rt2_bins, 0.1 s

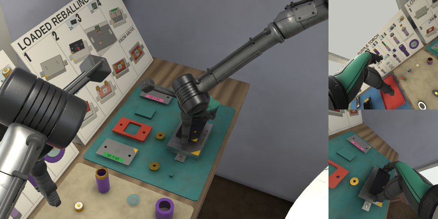R 442 -403 872, 0 -1 -100, 11 -99 1, 87, tips 15 -5 124, 24 97 125, 6 97 125, -10 43 56, -22 41 51. L 521 26 1103, 0 0 -100, -100 0 0, 96, tips 15 12 123, 21 -106 124, 4 -106 125, -13 -107 122, -28 -104 102. Base. Camera 219 187 1508, 34 -65 -68, -87 -48 3

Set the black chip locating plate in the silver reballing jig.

0 128 128 127 128 128 127 62 128 128 128 128 128 128 128 128 128 128 128 128 128 128 128 128 128 128 128 128 128 0 128 128 128 128 128 128 128 128 128 128 128 128 128 128 128 128 128 128
